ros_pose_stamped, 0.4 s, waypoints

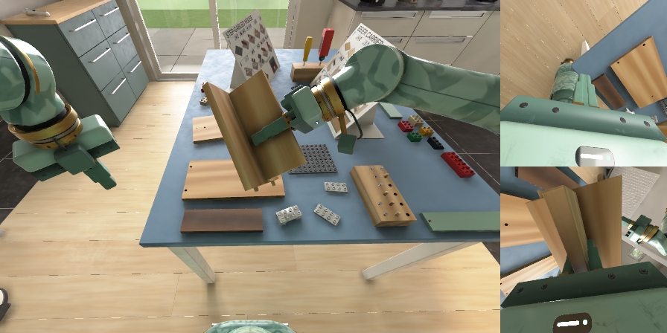R 475 -22 227, -4 81 -59, -61 45 65, 15. L 404 278 181, 1 0 -100, 63 -78 1, 0. Base. Head 0 50. Camera 190 0 481, 64 0 -77, 0 -100 0
right_pose: {position: {x: 0.4751, y: -0.0224, z: 0.2275}, orientation: {x: -0.297, y: 0.840, z: 0.434, w: 0.132}}
right_gripper: {position: 0.0146}
left_pose: {position: {x: 0.4038, y: 0.2783, z: 0.1808}, orientation: {x: 0.942, y: 0.334, z: 0.003, w: 0.002}}
left_gripper: {position: 0.0000}
base: {forward: 0.0000, left: 0.0000, turn_left: 0.000}
head: {pan: -0.001, tilt: 0.874}

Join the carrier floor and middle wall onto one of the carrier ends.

right_pose: {position: {x: 0.4969, y: 0.0505, z: 0.2070}, orientation: {x: -0.419, y: 0.712, z: 0.497, w: 0.266}}
right_gripper: {position: 0.0000}
left_pose: {position: {x: 0.4036, y: 0.2785, z: 0.1807}, orientation: {x: 0.942, y: 0.334, z: 0.002, w: 0.002}}
left_gripper: {position: 0.0001}
base: {forward: 0.0000, left: 0.0001, turn_left: 0.000}
